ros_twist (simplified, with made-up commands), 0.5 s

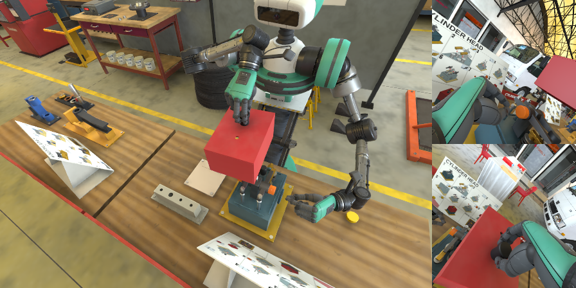R 498 24 1219, 4 0 -100, 100 3 4, 22, tips 15 28 124, 25 64 126, 7 65 126, -10 43 56, -22 42 51. L 575 227 988, 5 -99 -15, -97 -1 -26, 0, tips 13 -42 123, 18 -53 125, 7 -44 68, -10 -42 60, -22 -40 55. Base. Camera 963 234 1647, -55 -40 -73, -49 86 -10

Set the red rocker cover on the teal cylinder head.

right_twist: {linear: {x: 0.011, y: 0.143, z: -0.036}, angular: {x: 0.01, y: -0.03, z: -0.05}}
right_gripper: {position: 0.007}
right_thumb: {thumb_x: 0.000, thumb_y: 0.000, thumb_z: 0.000}
right_index: {index_x: 0.000, index_y: 0.000, index_z: 0.000}
right_middle: {middle_x: 0.000, middle_y: 0.000, middle_z: 0.000}
right_ring: {ring_x: 0.000, ring_y: 0.000, ring_z: 0.000}
right_little: {little_x: 0.000, little_y: 0.000, little_z: 0.000}
left_twist: {linear: {x: 0.000, y: 0.000, z: 0.000}, angular: {x: 0.00, y: 0.00, z: 0.00}}
left_gripper: {position: 0.000}
left_thumb: {thumb_x: 0.000, thumb_y: 0.000, thumb_z: 0.000}
left_index: {index_x: 0.000, index_y: 0.000, index_z: 0.000}
left_middle: {middle_x: 0.000, middle_y: 0.000, middle_z: 0.000}
left_ring: {ring_x: 0.000, ring_y: 0.000, ring_z: 0.000}
left_little: {little_x: 0.000, little_y: 0.000, little_z: 0.000}
cmd_vel: {linear: {x: 0.000, y: 0.000}, angular: {z: 0.000}}
